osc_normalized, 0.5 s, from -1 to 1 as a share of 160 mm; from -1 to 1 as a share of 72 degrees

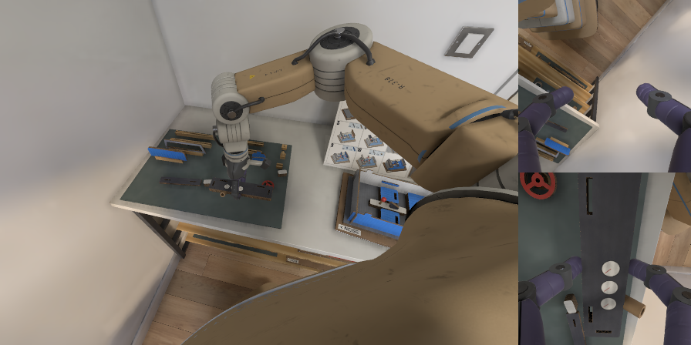R 415 -178 124, 0 0 -100, -74 68 0, 39, tips 0 -28 146, 0 28 146. L 180 298 503, 0 1 -100, 4 100 1, 60, tips 0 39 146, 0 -38 146. Base. Head -31 52. Camera 81 -39 649, 53 -33 -78, -52 -85 0

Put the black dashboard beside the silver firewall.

[0.000, -0.013, -0.003, 0.002, 0.000, 0.000, 0.61, 0.000, 0.000, 0.000, 0.000, 0.000, 0.000, 0.001, -0.014, 0.006, 0.002, 0.000, 0.000, 0.04, 0.000, 0.000, 0.000, 0.000, 0.000, 0.000, -0.088, -0.295, -0.091, 0.000, 0.000]
